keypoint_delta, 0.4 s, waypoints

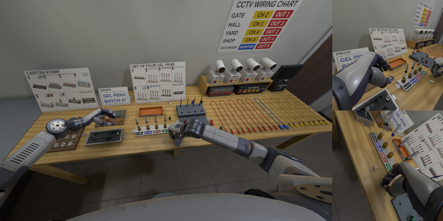R 48 627 334, -1 100 0, -70 0 71, 6, tips 15 34 124, 24 54 126, 6 56 125, -10 41 61, -22 40 55. L -297 501 371, 72 68 12, -14 30 -94, 24, tips 15 -27 124, 21 -66 126, 4 -66 126, -12 -67 122, -27 -69 109. Base. Head -7 49. Camera 655, 0 75 66, 100 0 0

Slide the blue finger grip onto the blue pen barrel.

R489447505495500504504500495t500505499i499497498m500498499r500500499l500500500 L500500500499501496501499504t500500500i500500500m500500500r500500500l500500500 B500500500
